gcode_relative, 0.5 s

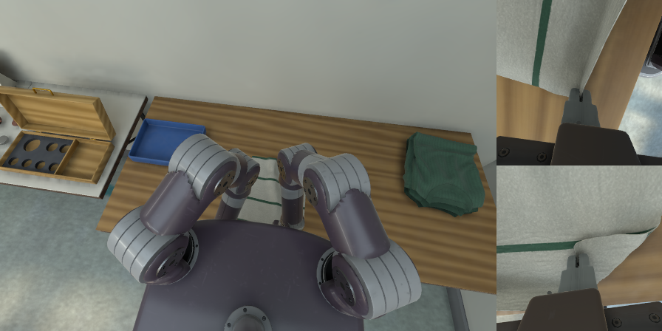R 234 -92 18, 0 5 -100, -1 -100 -5, 2. L 211 102 30, 13 -7 -99, -99 1 -13, 2. Base. Head 8 62. Camera 6 10 1025, 46 7 -88, 14 -99 0

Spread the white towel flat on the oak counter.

T1 G91 G1 X-5.4 Y-7.7 Z17.0 A0.0 B0.0 C0.0 S5.4
T2 G91 G1 X0.0 Y0.0 Z0.0 A0.0 B0.0 C0.0 S0.3
